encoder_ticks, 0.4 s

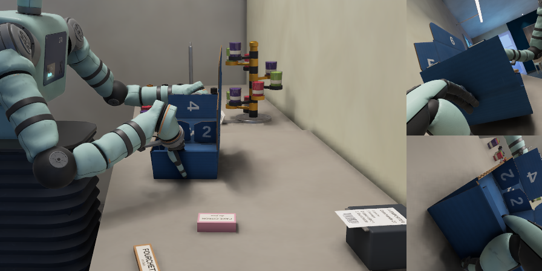R joints 30 31 -30 108 77 -82 -24, 455 -84 17, 29 -1 -96, 6 100 0, 4, tips 12 31 104, 18 48 104, 3 49 104. L joints 25 41 -4 77 148 -103 -26, 451 247 74, -23 -66 -72, -42 73 -53, 49, tips 12 -8 104, 18 -70 105, 3 -70 105. Torso joints 227. Base. Camera 561 -1439 464, -4 97 -25, 100 4 -2
2391,2403,1707,3281,2922,1114,1779,4,12,31,104,18,48,104,3,49,104,2330,2515,2003,2927,3734,880,1756,49,12,-8,104,18,-70,105,3,-70,105,227,0,0,2048

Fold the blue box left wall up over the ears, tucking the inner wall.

2388,2399,1705,3273,2916,1118,1770,0,14,50,97,17,39,101,4,46,103,2376,2490,1977,3097,3579,920,1716,50,12,-8,104,18,-72,105,3,-70,105,227,0,0,2048
